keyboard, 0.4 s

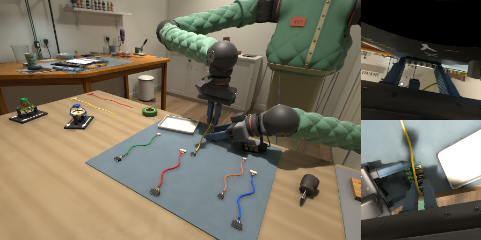R 126 284 607, 0 100 0, -85 0 53, 11. L 136 322 595, -75 48 46, -53 0 -85, 59. Camera 338, 3 43 90, 100 -6 0

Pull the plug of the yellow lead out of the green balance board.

R> r4 x11 L> x10
